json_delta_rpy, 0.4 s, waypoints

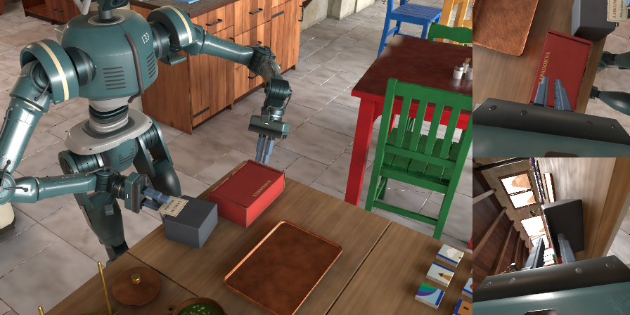R 353 -99 77, 92 37 -15, -14 -5 -99, 28. L 470 185 149, 12 -43 -90, -98 -20 -4, 13. Base. Camera 1224 -723 942, -57 60 -56, 73 69 0

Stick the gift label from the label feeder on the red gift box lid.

{"right": {"position": {"x": -18.9, "y": -7.2, "z": 6.5}, "rotation": {"roll": -4.8, "pitch": 12.4, "yaw": -0.5}}, "left": {"position": {"x": 0.3, "y": 0.0, "z": 0.0}}, "base": {"forward": -0.1, "left": 0.0, "turn_left": 0.0}}
